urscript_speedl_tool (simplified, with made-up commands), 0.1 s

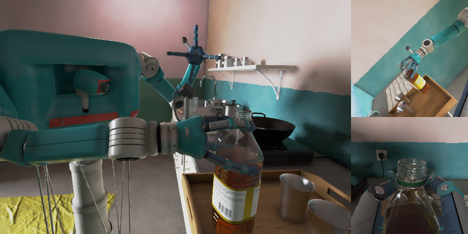R 128 115 331, 99 -2 11, 9 70 -71, 81, tips 0 -25 129, 29 0 127, 0 69 124, -66 0 125. L 65 -69 743, -25 9 -96, -96 -9 25, 126, tips 0 104 100, 104 0 100, 0 -104 100, -104 0 100. Camera 367, 0 24 97, 100 -2 0

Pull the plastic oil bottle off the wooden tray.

right: speedl(in_tool([0.000, 0.000, 0.000, 0.00, 0.00, 0.00]), a=5)
right: rq_move(123)
right: set_thumb([0.000, 0.000, 0.000])
right: set_index([0.000, 0.000, 0.000])
right: set_middle([0.000, 0.000, 0.000])
right: set_ring([0.000, 0.000, 0.000])
left: speedl(in_tool([0.000, 0.000, 0.000, 0.00, 0.00, 0.00]), a=5)
left: rq_move(0)
left: set_thumb([0.000, 0.000, 0.000])
left: set_index([0.000, 0.000, 0.000])
left: set_middle([0.000, 0.000, 0.000])
left: set_ring([0.000, 0.000, 0.000])
